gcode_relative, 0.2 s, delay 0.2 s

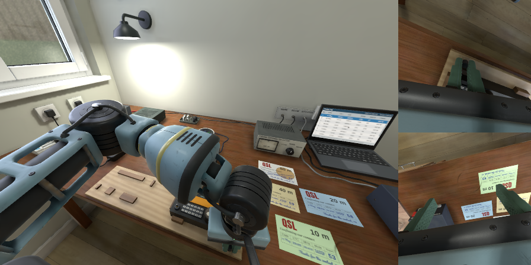R 413 -317 193, 0 0 -100, 0 100 0, 110. L 384 -3 33, 0 0 -100, -18 98 0, 11. Base. Camera 241 28 438, 80 26 -53, 31 -95 0

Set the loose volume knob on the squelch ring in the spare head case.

T2 G91 G1 X8.3 Y31.7 Z17.2 A0.0 B-0.1 C-2.2 S8.6
